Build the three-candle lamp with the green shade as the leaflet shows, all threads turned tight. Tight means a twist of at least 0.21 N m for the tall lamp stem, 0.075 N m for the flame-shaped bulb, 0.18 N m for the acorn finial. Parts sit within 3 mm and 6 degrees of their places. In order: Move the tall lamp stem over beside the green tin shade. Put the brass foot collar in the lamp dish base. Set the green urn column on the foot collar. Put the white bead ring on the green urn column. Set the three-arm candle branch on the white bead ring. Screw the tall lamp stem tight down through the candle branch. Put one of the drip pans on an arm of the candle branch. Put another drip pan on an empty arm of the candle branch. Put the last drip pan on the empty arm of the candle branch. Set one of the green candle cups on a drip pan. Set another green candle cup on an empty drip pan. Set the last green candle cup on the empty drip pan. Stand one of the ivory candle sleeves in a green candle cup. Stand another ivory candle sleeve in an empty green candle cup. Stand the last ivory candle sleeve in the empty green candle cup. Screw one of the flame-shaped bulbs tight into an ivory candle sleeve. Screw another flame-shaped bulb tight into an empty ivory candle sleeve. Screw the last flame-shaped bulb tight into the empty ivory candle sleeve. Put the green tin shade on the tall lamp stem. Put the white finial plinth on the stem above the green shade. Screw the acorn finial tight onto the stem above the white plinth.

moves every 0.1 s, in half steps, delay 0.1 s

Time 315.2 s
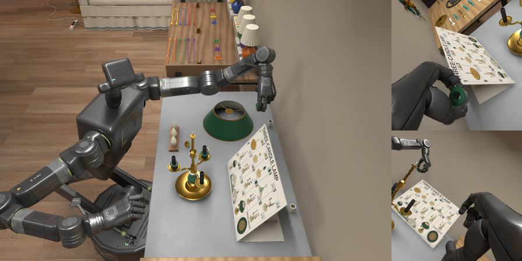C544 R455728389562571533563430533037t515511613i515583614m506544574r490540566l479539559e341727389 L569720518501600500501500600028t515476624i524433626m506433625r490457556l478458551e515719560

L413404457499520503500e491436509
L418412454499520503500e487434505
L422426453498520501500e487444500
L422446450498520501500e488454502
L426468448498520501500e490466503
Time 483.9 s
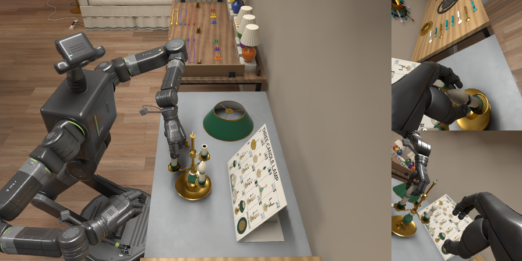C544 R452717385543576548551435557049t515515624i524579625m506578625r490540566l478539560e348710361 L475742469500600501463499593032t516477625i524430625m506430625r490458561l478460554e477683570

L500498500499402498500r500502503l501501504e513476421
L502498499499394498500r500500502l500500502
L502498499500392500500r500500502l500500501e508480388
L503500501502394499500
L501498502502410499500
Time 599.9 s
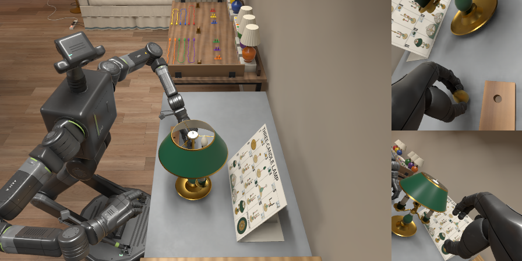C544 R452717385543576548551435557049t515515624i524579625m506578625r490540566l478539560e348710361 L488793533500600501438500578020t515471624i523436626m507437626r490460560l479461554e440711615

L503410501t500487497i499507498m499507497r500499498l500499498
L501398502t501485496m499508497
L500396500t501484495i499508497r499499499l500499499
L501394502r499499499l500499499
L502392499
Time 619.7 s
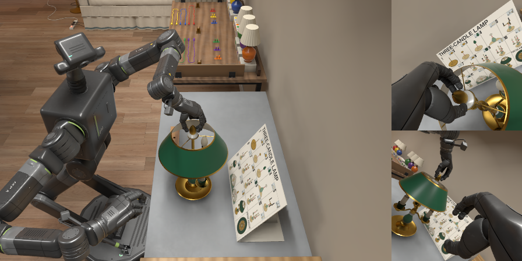C544 R452717385543576548551435557049t515515624i524579625m506578625r490540566l478539560e348710361 L496708467501600500401501486027t515475625i524432625m506432625r490460565l479460558e474660544

hold
L498498501501502502500t500495500i500503501m500505500
L498498501500506504500t500494500
L500498500499514503500i500505500m500505500
L501500502498528501500t500496499i499502499m500502499e500502522
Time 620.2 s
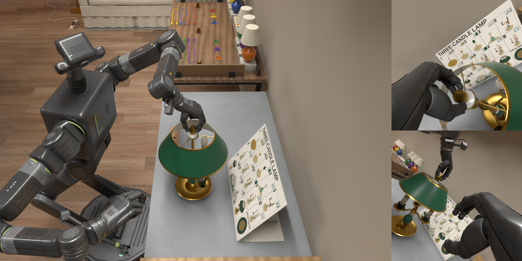C544 R452717385543576548551435557049t515515624i524579625m506578625r490540566l478539560e348710361 L496708468499600500401500489022t515471625i524434626m506435626r490460566l479460559e474660544

L499500503498558501500t501489496i499505498m500505497r500500498l500500499
L499500503500588500500t501485495i499506498m500507497r500500497l500500497
L499500503500604500500
L499498503498608501500t501486496i499507498r500500497e509554570
L499498503498604501500t501488497i499506499r500500497l501499498
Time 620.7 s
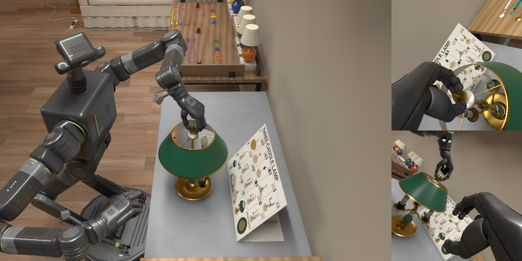C544 R452717385543576548551435557049t515515624i524579625m506578625r490540566l478539560e348710361 L496709468499600501415499553020t515470624i524435625m506435625r490460563l479460556e476667558

L499498503498604501500l501499498
L499498503498602501500t501487496i499507498r500500497l501499498
L499500503497602499500i499506498l500500498
L499500503499604498500t501486496m500507497r499499497l500500498
L499498503499606498500t501484495i499507498m500508497l500500498e519536441
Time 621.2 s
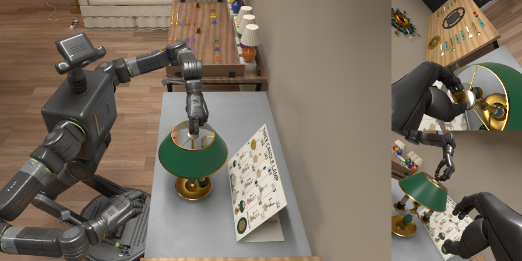C544 R452717385543576548551435557049t515515624i524579625m506578625r490540566l478539560e348710361 L496709468499600500492500600020t515470624i524435625m506435625r491460559l479459553e479682565

L498498501500608500500t501486496i499506498m500507497l500499498
L498498501498606501500t501484495i499507498m500508497r500499499
L498498501498574501500r500499499l500499499e504500433
Lr500499499
L497498504501506497500t500483495r500499499
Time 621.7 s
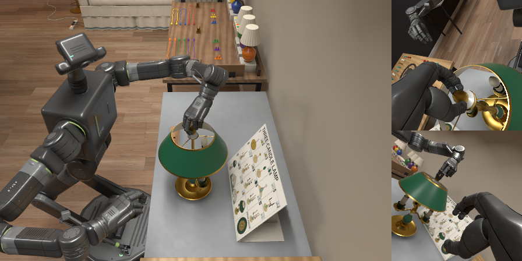C544 R452717385543576548551435557049t515515624i524579625m506578625r490540566l478539560e348710361 L497709468498600500566501575020t516471624i524436625m506436625r490458557l478458551e482688547

hold
hold
Lt500490497i499504499m500504498
L497498504500494500500t500498500i500501500m500501500
L497498504500484500500t500501500i500499500m500499500
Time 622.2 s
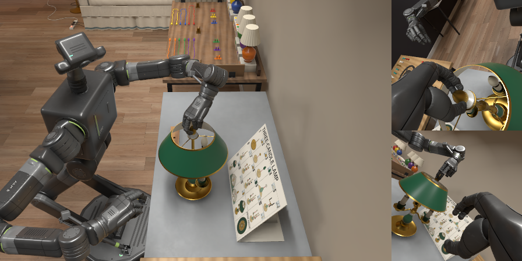C544 R452717385543576548551435557049t515515624i524579625m506578625r490540566l478539560e348710361 L497709468499600500566500575020t515471624i524436625m506436625r490457556l478458551e482688547

L497498504499472498500t500501500i500498500m500499500
L499498503501442497500t501501500i500497500m500498500
L499498503501412497500t501501500i500498500
L497498504499396498500e483468576
L496496502497394499500r500501502l500501501
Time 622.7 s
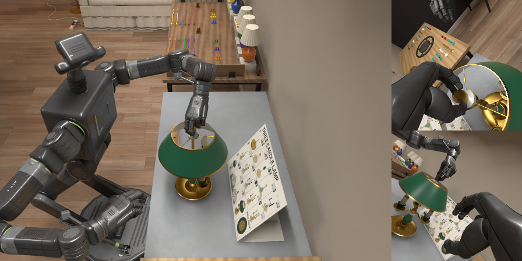C544 R452717385543576548551435557049t515515624i524579625m506578625r490540566l478539560e348710361 L497709468501600501521499598025t515473624i524433625m506433625r490457556l478458551e481687557

L498496501498396501500
L498498501498398501500l500501501
L500498500498398501500r500500502l500500501
L500498500500398500500r500500501l501500501e486434469
L500498500500398500500
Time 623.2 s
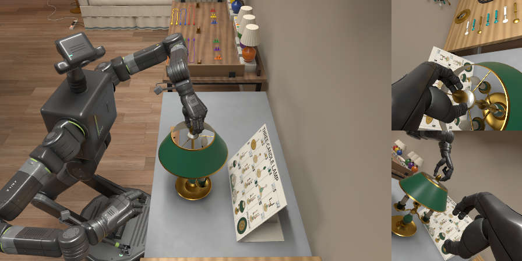C544 R452717385543576548551435557049t515515624i524579625m506578625r490540566l478539560e348710361 L496709468500600501434500575026t516474624i524433625m506433625r490459559l478459552e476674565

L501498502499394498500
L501498502499392498500r500500501l500500502e487446414
L501498502500396500500r500500502
L500498500500428500500
L500500500500468500500t499501500m500499500r500500502l500500502
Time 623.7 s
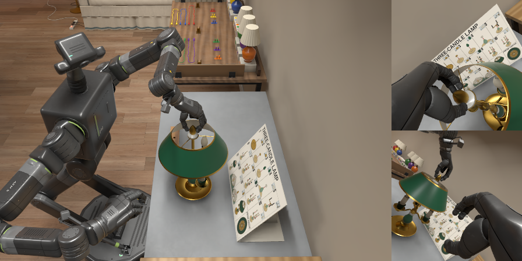C544 R452717385543576548551435557049t515515624i524579625m506578625r490540566l478539560e348710361 L496708468501600501400501493026t516474624i524433625m506433625r490459560l478459554e473660548

Lr500500502
hold
Lr500500502l500500502
hold
Lt500498500i500501500m500502500r500501504l501502503
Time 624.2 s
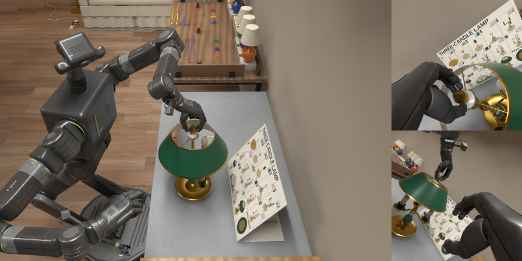C544 R452717385543576548551435557049t515515624i524579625m506578625r490540566l478539560e348710361 L496709468501600501401501486027t515474624i524433625m506432625r490459563l478459557e473659544

L501498502498502501500t500494500i500504500m500505500r500501503
L501498502498504501500m500505500
L502498504498512501500t500498499i500501500m500501499
L501500502498524501500t501490497i499503499m500505498r500500498l500500499
L499500503498552501500t502482494i499507497m500508496r500500497l500500497e504512543
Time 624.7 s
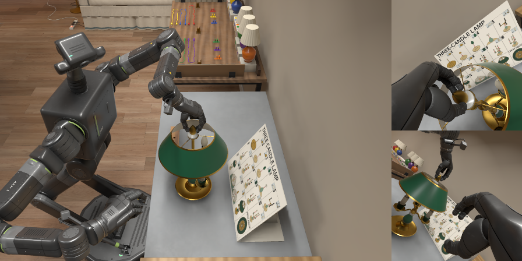C544 R452717385543576548551435557049t515515624i524579625m506578625r490540566l478539560e348710361 L496709467500600500400500492022t515472625i524435625m506434625r490460566l479461559e473659545

L499498503500582500500t501480493i499508497m500509496l501500497
L500498504500602500500t501481494r500500497
L502498504498604501500t500485496i499506499m499508498r500500497l501499497
L502498504497584499500t500483495i499507498m499509497e507546553
L501496502497554499500t500481493i498508497m499510496r500500497l500500498
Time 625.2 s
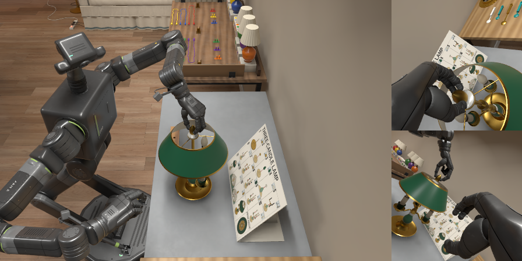C544 R452717385543576548551435557049t515515624i524579625m506578625r490540566l478539560e348710361 L496709468499600500423500564019t516470624i524436625m506435625r491460561l479461555e476669561

L501498502500538500500t500479493i498509497m500510496l500500498
L503498501500534500500t499482494i499508498m500509496r499500497l500500498
L503496501500534500500t498486496i499505499m501506498l500499498
L501498502498534501500r500499498
L501498502500548500500t498484495i499506498m500507497l500499499
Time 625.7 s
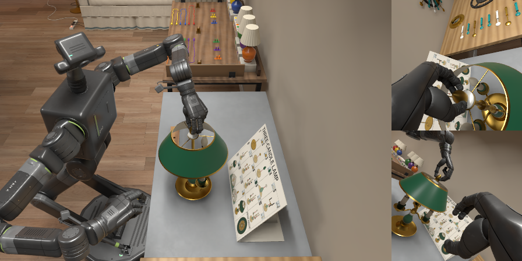C544 R452717385543576548551435557049t515515624i524579625m506578625r490540566l478539560e348710361 L496709468500600500450500587020t516470624i523436625m506435625r490460558l479460552e477675566

L502498504500574500500t499483494i499507498m500508497r500499499l500499499
L504498503500594500500t499482494r499499499
L503498501500604500500e519542450
L503498501500608500500t498483495r500498499l500499500
L503498501498608501500e515516411
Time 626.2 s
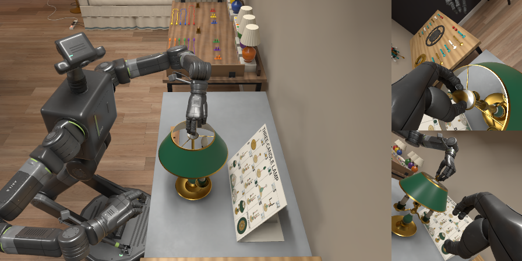C544 R452717385543576548551435557049t515515624i524579625m506578625r490540566l478539560e348710361 L496709468500600500523500597019t516470624i524436625m507435625r490458556l478459551e480685561

L502498499498588501500
L500498500500548500500
hold
hold
Lt497484495i499506498
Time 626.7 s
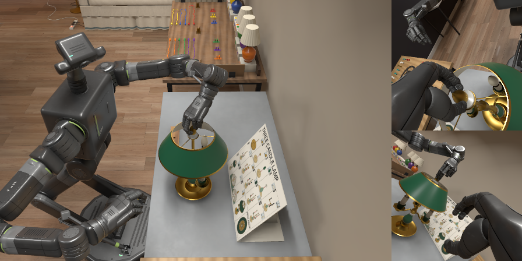C544 R452717385543576548551435557049t515515624i524579625m506578625r490540566l478539560e348710361 L497709468500600499567501574019t516470624i524436625m507435625r490457556l478458551e482688547

Lt498487496i499505498m499506497
L500498500500498500500t499495499i500502500m500502499
L500498500500494500500t500501500i500499500m500499500
L500498500502486499500t500501500i500499500
L498498501502474499500t500502500i500498500m500498500
L496498502502444499500
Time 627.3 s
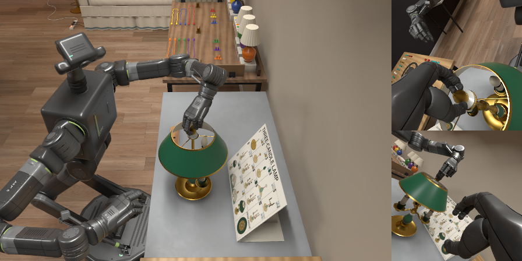C544 R452717385543576548551435557049t515515624i524579625m506578625r490540566l478539560e348710361 L497709468500600500562500579023t517472624i524434625m506434625r490457556l478458551e482688548

L497498504502414499500e488480573
L497498504500398500500i500501500
L497498504500394500500i500501500
L496498502498394501500i499500500r500502502l500501502
L497498499498398501500t499501500e479436520
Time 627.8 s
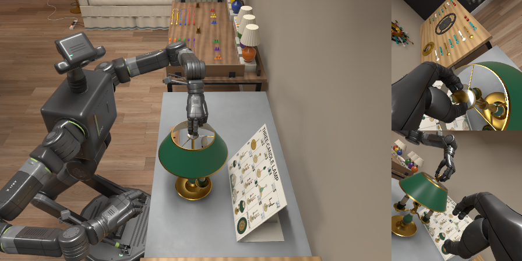C544 R452717385543576548551435557049t515515624i524579625m506578625r490540566l478539560e348710361 L496709468500600501485499599025t516473624i524434625m506432625r490457556l478458551e479682563

L500498500498398501500r500501502
L500498500500396500500i500499500r500500502l500500502
L500498500500396500500r500500502l500500503
L500498500500394500500l501502504
L501498502500392500500r500500502e486444415
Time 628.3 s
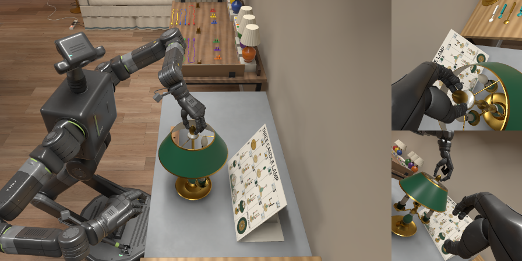C544 R452717385543576548551435557049t515515624i524579625m506578625r490540566l478539560e348710361 L496709467500600501412499547027t515474624i523433625m506432625r490459560l478459555e475666561

L501498502500394500500l500500502
L501498502502422499500r500500502l500500502
L501500502502464499500r500500502
hold
Lr500500502l501500501
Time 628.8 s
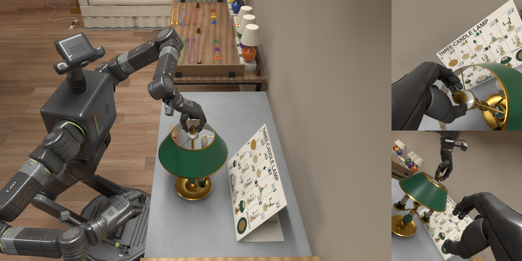C544 R452717385543576548551435557049t515515624i524579625m506578625r490540566l478539560e348710361 L497709467501600501401501485027t515474624i523433625m506432625r490459562l478461558e472657544

L499498503
Lr500500502
Lt500499500m500501500r500501502
L498500501498502501500t500495500i501504500m500505500
L499500503498504501500
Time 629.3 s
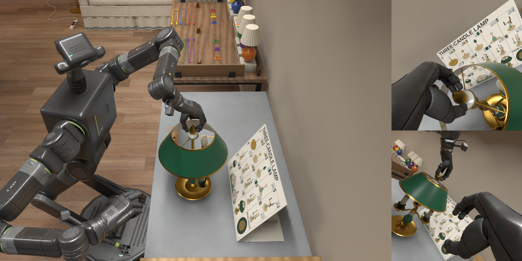C544 R452717385543576548551435557049t515515624i524579625m506578625r490540566l478539560e348710361 L496709467500600501401500486026t515474624i523433625m506433625r490459565l479460559e472657543

L500500504498512501500t500496500i500504500m500501500
L499500503498522501500t500494498i499501499m500503498
L499500503500548500500t500486496i499505498m499507497r500500497l500500498
L499500503500580500500t501481493i499508497m499510496e508526568
L500498504498602501500t500487496i499506499m500508498r500500497l501500497
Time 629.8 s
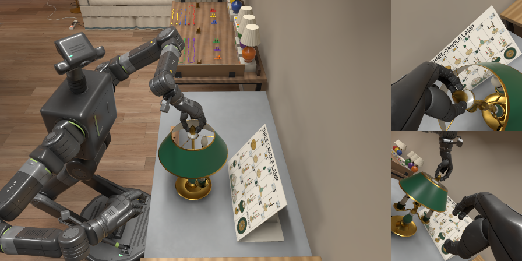C544 R452717385543576548551435557049t515515624i524579625m506578625r490540566l478539560e348710361 L496709467500600500401500512020t516470624i524435625m506434625r490460564l479460558e473659549

L500498504498606501500t500486496i499506499r500500497
L502498504498604501500t500484495i499508498m500509497l501499498
L501498502500604500500t500482494i499509497m500511496r500500497l500500498e512558537
L501498502497604499500r500500497l500500498
L501498502497604499500m500509496l500500498e522576491
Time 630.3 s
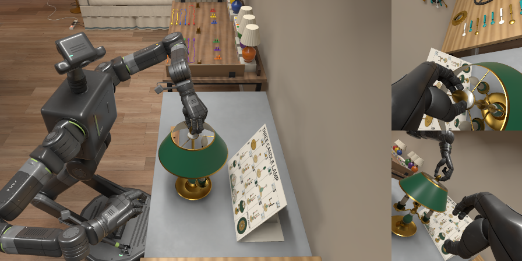C544 R452717385543576548551435557049t515515624i524579625m506578625r490540566l478539560e348710361 L496709468500600501452499588019t516470624i524436625m506435625r491460560l479460555e476673566

L501498502498602501500t499483494i499507498r499499498l500499498
L501498502500604500500
L501498502499606498500
L500498500499608498500m500508497r500499499l500499498
L500498500500586500500e505496423
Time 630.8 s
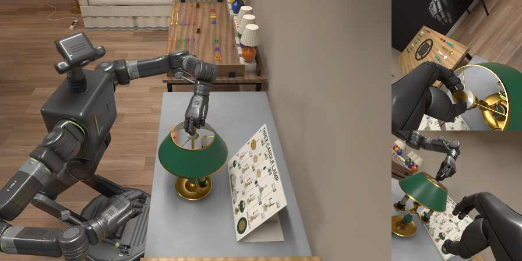C544 R452717385543576548551435557049t515515624i524579625m506578625r490540566l478539560e348710361 L496709468500600500542500591019t516470624i524436625m506435625r490459558l478459552e481688557

L500498500500546500500
L498498501500514500500t499482494i498506498r500499499
L498498501
hold
Lt499486496i499505499m500506498
L500498500502498499500t500495499i500502500m500502500
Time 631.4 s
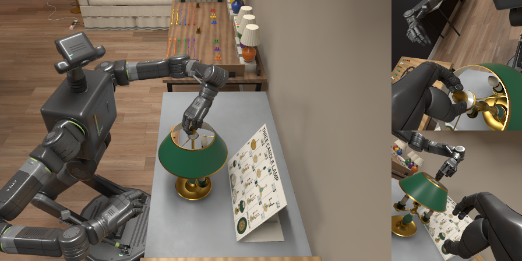C544 R452717385543576548551435557049t515515624i524579625m506578625r490540566l478539560e348710361 L497709468499600499567501574019t516470624i523436625m507435625r490458556l478458551e482688547

L500498500502494499500t500501500i500499500m500499500
L498498501502484499500t500501500m500499500
L499498503503470496500t499501500i500498500m500498500
L499498503503440496500e494488555
L497498504502412499500i500499500m500499500
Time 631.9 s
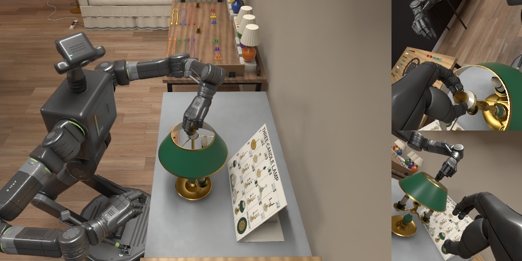C544 R452717385543576548551435557049t515515624i524579625m506578625r490540566l478539560e348710361 L497709467500600500554500584024t516473624i524434625m507433625r490458556l478458551e482688550

L498498505500398500500
L497498504499394498500e480456557
L498498501499396498500i500501500
L497498499499398498500
L500498500498398501500e481430489
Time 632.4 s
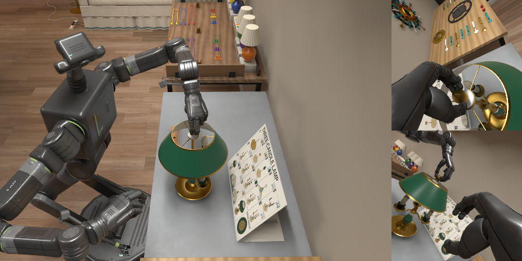C544 R452717385543576548551435557049t515515624i524579625m506578625r490540566l478539560e348710361 L496709468501600502466499594025t516473624i524434625m507433625r490458556l478458551e478679565

L500498500498396501500
L501498502500396500500
L501498502499394498500
L501498502499392498500e486448413
L501498502499396498500
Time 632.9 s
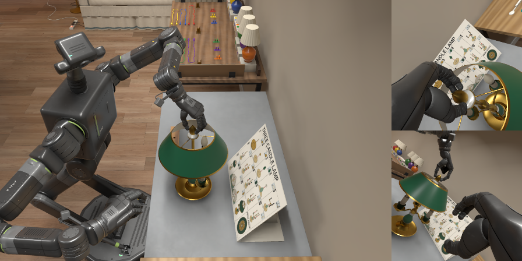C544 R452717385543576548551435557049t515515624i524579625m506578625r490540566l478539560e348710361 L496709468500600501404500528024t516473624i524434625m507433625r490458556l478458551e474663556

L501498502499426498500
L501498502500468500500
hold
hold
hold
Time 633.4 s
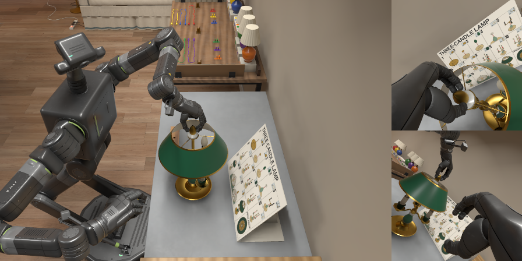C544 R452717385543576548551435557049t515515624i524579625m506578625r490540566l478539560e348710361 L497709468501600501401501485025t516473624i524434625m507433625r490458556l478458551e472657543

L498500501498502501500t499500500i500504500m500505500r500502510l501503509
L498502501496506502500t500493499i500502500m500503499
L499500503498514501500t501483495i499507498m499507497r500501505l500501505
L499500503500528500500t502474491i498511496m499511495r500500497l500499498
L499500503500560500500t502476492i498512496r500500497l501500497e506516551
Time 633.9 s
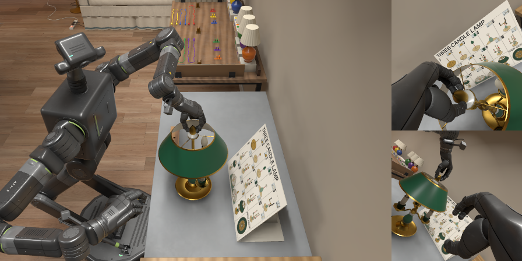C544 R452717385543576548551435557049t515515624i524579625m506578625r490540566l478539560e348710361 L496709468500600500400500493020t516470624i524435625m506435625r490460564l479461558e473658545

L500500504498590501500i498512496m500511496r500500497l501499498
L500500504498602501500t502478492r500500497l501499498
L500498504500606500500t501479492l500500498e510552567
L499500503500604500500t501480493m500510496r500499497l500500498
L501500502498602501500t500482494i498511497l500500498
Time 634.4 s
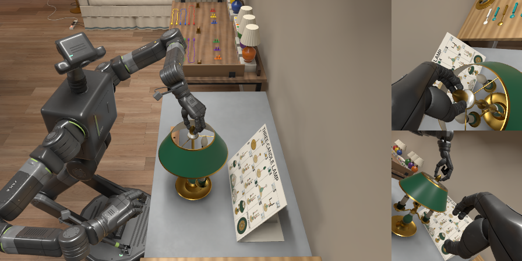C544 R452717385543576548551435557049t515515624i524579625m506578625r490540566l478539560e348710361 L496709468500600501427499569019t516469624i524435625m506435625r490460559l479460554e475667562

L501498502498602501500t500482494m500509497r500499498l500499498
L501498502500602500500t500483494e523576484
L501500502499604498500i499510497r499499499l500499499
L501500502498606501500t500483495r499499499l500499499
L499500503500606500500
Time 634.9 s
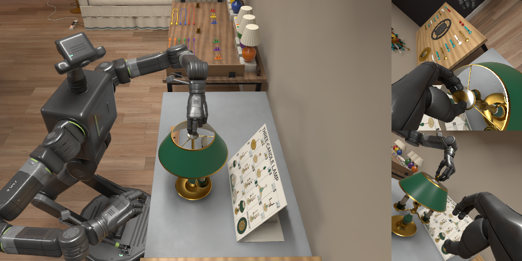C544 R452717385543576548551435557049t515515624i524579625m506578625r490540566l478539560e348710361 L497709468500600500512500599019t516470624i524436625m506436625r490458557l478459552e480685563

L499500503499606498500t500484495i498509497m500508497r500499499e509504417
L499500503499572498500
L499498503500532500500m500507497
Li499508498
hold
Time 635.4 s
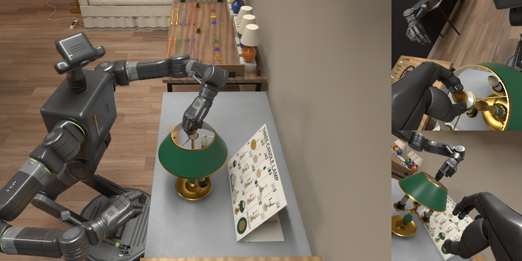C544 R452717385543576548551435557049t515515624i524579625m506578625r490540566l478539560e348710361 L497709468499600500567501574019t515470624i523436625m506436625r490457556l478458551e482688547

L499500503499500498500
hold
hold
L499498503500498500500t500490498i499505499m500504499
L499498503500494500500t500498500i500501500m500501500
L499498503500484500500t500501500i500499500m500499500
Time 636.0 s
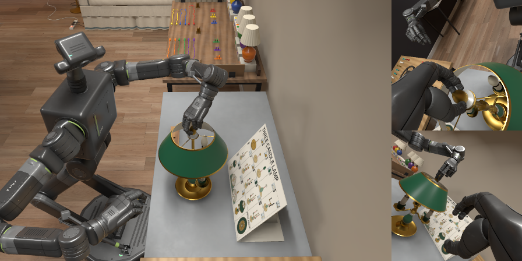C544 R452717385543576548551435557049t515515624i524579625m506578625r490540566l478539560e348710361 L497709468500600500567500574020t515470624i524436625m506435625r490457556l478458551e482688547

L499500503500472500500t500501500i500498500m500499500
L497500504502442499500t500501500i500498500m500498500
L497498504502412499500e488480576
L497496504499396498500
L497496504497394499500
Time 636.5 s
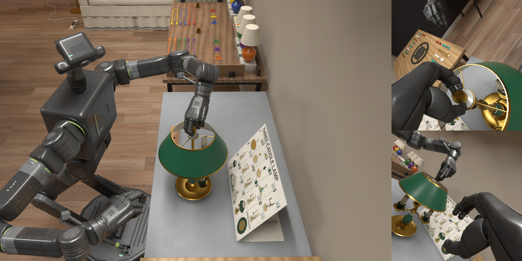C544 R452717385543576548551435557049t515515624i524579625m506578625r490540566l478539560e348710361 L497709468500600501531499595025t515473624i524433626m506433625r490457556l478458551e481686558

L498496501498396501500m500500499
L500498500498398501500e479434515
L500498500500396500500m500501499
L500498500500396500500
L500498500498396501500m500501500
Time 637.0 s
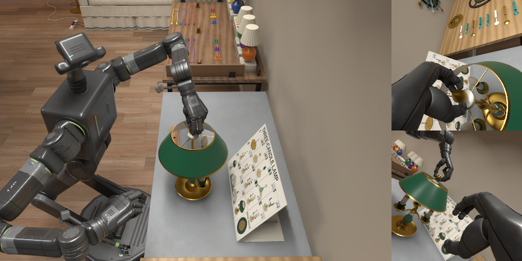C544 R452717385543576548551435557049t515515624i524579625m506578625r490540566l478539560e348710361 L496709468500600501449499586025t515473624i524433626m506432624r490457556l478458551e476672566

L501498502498394501500
L501498502500394500500e487446414
L501498502502396499500
L500498500501426497500t501501500r500501502l500501501
L500500500500468500500
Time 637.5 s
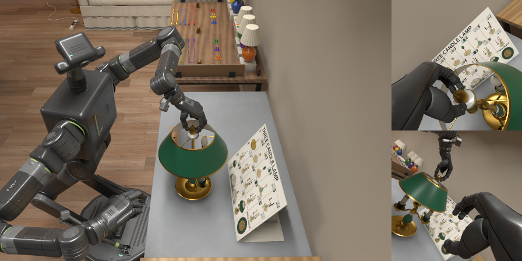C544 R452717385543576548551435557049t515515624i524579625m506578625r490540566l478539560e348710361 L496709468500600500400500499025t515473625i524433626m506433624r490457556l478458551e473658548

Ll500501501
Lr500500502l500500502
Li500499500m500499501l501502503
Lr500500502
Lt500498500i499503500m500500501r500501507l501501506
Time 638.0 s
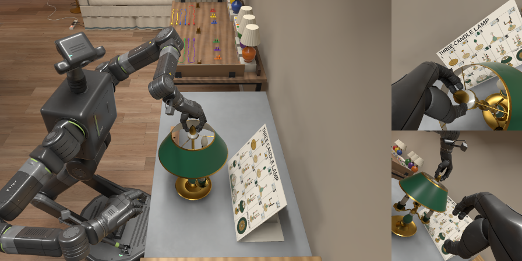C544 R452717385543576548551435557049t515515624i524579625m506578625r490540566l478539560e348710361 L497709468500600500401500485026t515474625i524433626m506433625r490458559l478460554e472657544

L498498501500502500500t500494500i499506500m500505500
L499498503498504501500r500501505
L499498503498512501500t500493499i500504499m500503499r500500501
L499500503500524500500t501486495i499507497m500506497r500500497l500500498
L499500503500554500500t501484495i499508497l501500497e505514545
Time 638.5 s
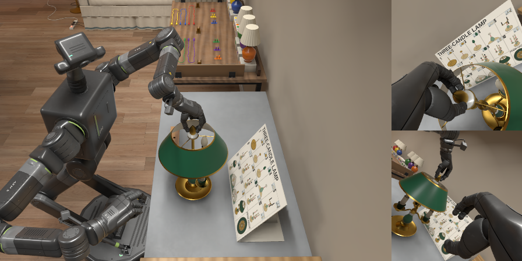C544 R452717385543576548551435557049t515515624i524579625m506578625r490540566l478539560e348710361 L496709468500600500401500488022t516472625i524435626m506435626r490460566l479461559e473658545

L499498503500584500500t500487496r500500497
L500498504498600501500t500485496i499510498m500508498r500500497l501499497
L500498504498606501500t501483495i498510497m500509497e512556575
L499498503498606501500r500500497l500500498
L501498502500604500500t500485495i498509497m499508497r500500497l500500498
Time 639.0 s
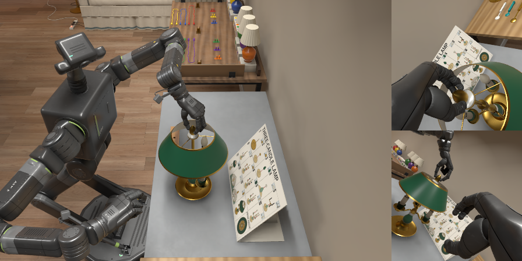C544 R452717385543576548551435557049t515515624i524579625m506578625r490540566l478539560e348710361 L496709468499600500418499558019t516470624i524436626m506435625r490460561l479460555e475667562

L501498502498602501500t500486496l500500498
L501498502497602499500m500507498r500499497l500499498e523578488
L502498504497604499500i499508498l500499498
L501498502500608500500m500506498
L501498502500608500500t500487496r499499499l500499499
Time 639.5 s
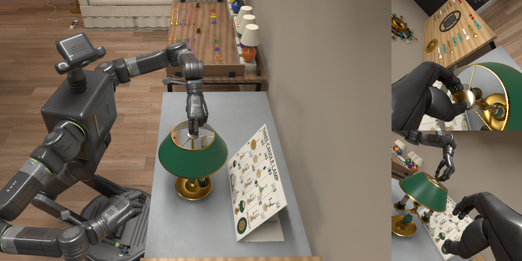C544 R452717385543576548551435557049t515515624i524579625m506578625r490540566l478539560e348710361 L496709468499600500498500600020t516470624i524436625m506435625r490459557l479459552e480685563

L499500503499606498500e510506418
L499498503497580499500t500488497r499498499
L498498501500540500500i499507498m500505498
hold
L499498503
